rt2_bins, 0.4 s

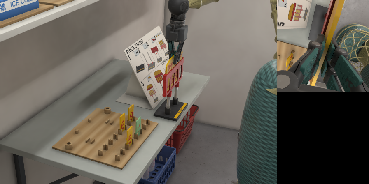R 556 -200 255, 1 1 -100, -100 -7 -1, 5. Base. Camera -29 1239 866, 42 -79 -45, -88 -47 2

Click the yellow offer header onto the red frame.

0 128 128 128 128 128 128 140 128 128 128
